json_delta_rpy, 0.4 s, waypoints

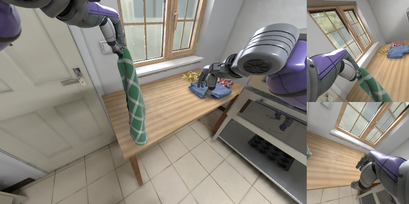R 500 -201 1145, 16 0 -99, 99 1 16, 46, tips 15 16 125, 21 78 126, 4 78 125, -13 78 122. L 496 100 1292, 37 -16 -91, -90 17 -40, 0, tips 15 -46 121, 17 -56 125, 3 -52 123, -12 -49 122. Base. Head 0 40. Camera 149 1 1374, 77 0 -64, 0 -100 0

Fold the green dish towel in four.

{"right": {"position": {"x": 0.1, "y": -0.6, "z": -0.1}, "rotation": {"roll": 0.1, "pitch": 0.0, "yaw": 0.0}, "thumb": {"thumb_x": 0.1, "thumb_y": -0.3, "thumb_z": 0.0}, "index": {"index_x": 0.0, "index_y": 0.1, "index_z": 0.0}, "middle": {"middle_x": 0.0, "middle_y": 0.1, "middle_z": 0.0}, "ring": {"ring_x": 0.0, "ring_y": 0.2, "ring_z": 0.0}}, "left": {"position": {"x": -0.1, "y": -0.5, "z": 0.3}, "rotation": {"roll": 0.1, "pitch": 0.0, "yaw": 0.0}, "thumb": {"thumb_x": 3.1, "thumb_y": -19.4, "thumb_z": -10.0}, "index": {"index_x": 3.0, "index_y": 17.4, "index_z": -7.8}, "middle": {"middle_x": 0.9, "middle_y": 4.9, "middle_z": -2.4}, "ring": {"ring_x": 0.0, "ring_y": 0.1, "ring_z": 0.0}}, "base": {"forward": 0.7, "left": -70.0, "turn_left": 6.2}, "head": {"pan": 0.0, "tilt": -0.1}}
